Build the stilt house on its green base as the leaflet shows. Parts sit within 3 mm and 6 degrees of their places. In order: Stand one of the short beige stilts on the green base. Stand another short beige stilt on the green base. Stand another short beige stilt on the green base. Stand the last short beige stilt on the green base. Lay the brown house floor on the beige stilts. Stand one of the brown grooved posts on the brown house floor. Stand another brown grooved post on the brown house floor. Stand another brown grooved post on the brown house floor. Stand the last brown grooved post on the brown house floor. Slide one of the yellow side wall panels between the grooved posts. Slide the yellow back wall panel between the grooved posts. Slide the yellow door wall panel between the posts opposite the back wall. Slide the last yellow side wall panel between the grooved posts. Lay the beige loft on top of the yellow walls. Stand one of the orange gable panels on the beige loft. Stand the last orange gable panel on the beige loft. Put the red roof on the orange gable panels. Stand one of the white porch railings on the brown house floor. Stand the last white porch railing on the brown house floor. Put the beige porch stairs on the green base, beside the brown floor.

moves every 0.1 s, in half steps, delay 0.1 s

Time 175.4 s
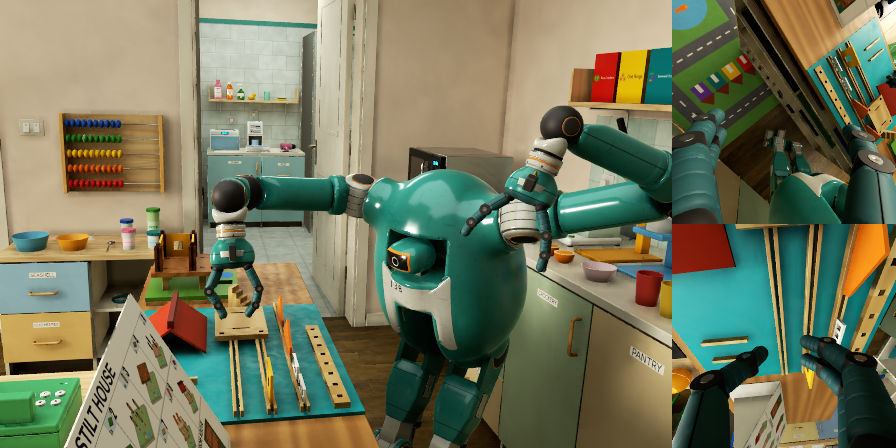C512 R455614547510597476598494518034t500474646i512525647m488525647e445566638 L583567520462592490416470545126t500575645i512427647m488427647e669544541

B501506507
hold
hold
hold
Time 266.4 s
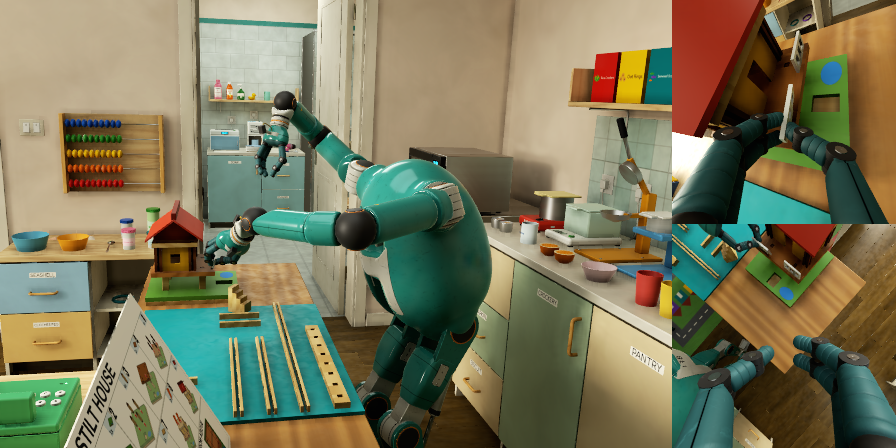C512 R450565735481593469418502557020t500480646i512518646m488518647e489543815 L422616658445561557583545533000t500507644i512493646m488494646e516576583

L492506499505500478500
L490506499505500476500
L490506499505500476500
L492506499503500480500
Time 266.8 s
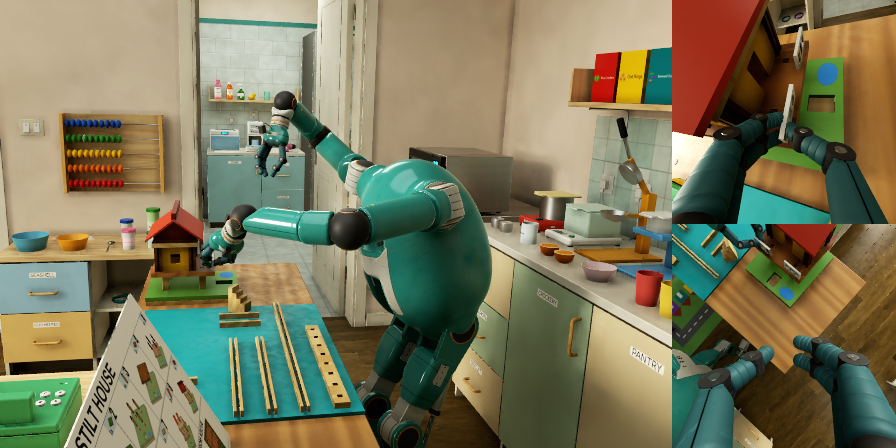C512 R450565735481593469418502557020t500480646i512518646m488518647e489543815 L420618657455567559589530534000t500506644i512493646m488494646e512576586

L494504499
hold
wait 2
Lt500485493i500516492m500512495
Lt500494497i500506497m500505498
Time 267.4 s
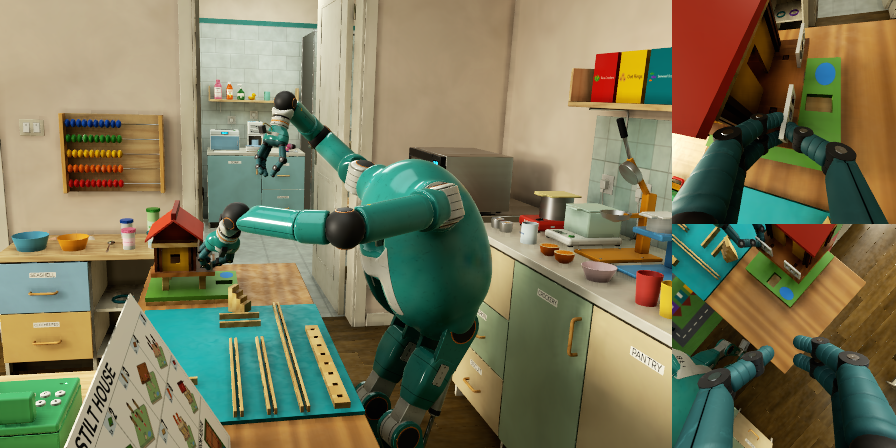C512 R450565735481593469418502557020t500480646i512518646m488518647e489543815 L419618657459569560591524534000t500506644i512493646m488494646e510577589

Lt500501500i500499500m500499500
Lt500502500i500498500m500498500
Lt500503500i500498500m500497500
Lt500504500i500497500m500496500
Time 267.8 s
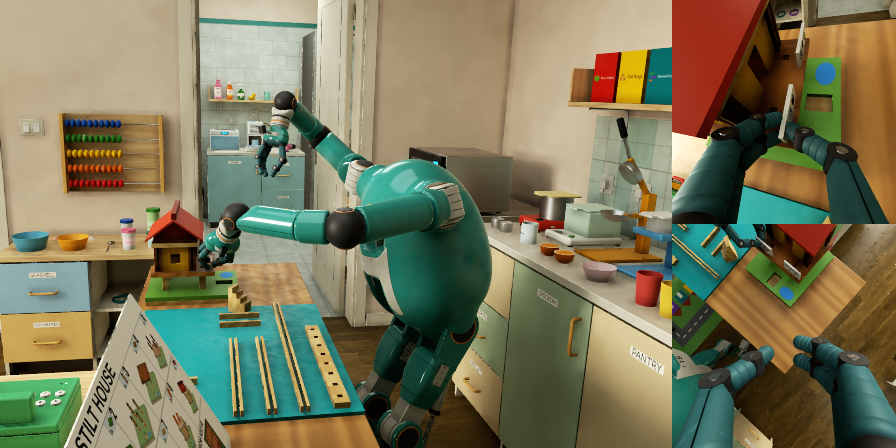C512 R450565735481593469418502557020t500480646i512518646m488518647e489543815 L419618657459569560591524534000t500508645i512491646m488492646e510577589

Lt500509500i500492500m500491500
Lt500510500i500493500m500490500
Lt500506500m500493500
Lm500498500
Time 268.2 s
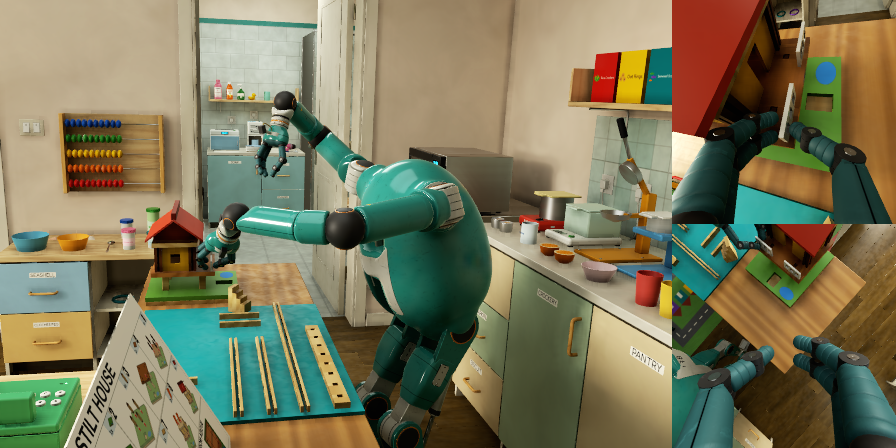C512 R450565735481593469418502557020t500480646i512518646m488518647e489543815 L419619657459569559591524534015t500516645i512485646m488485646e510577589

Lt500500501m500500501
L505492495
L510482485
L515474476
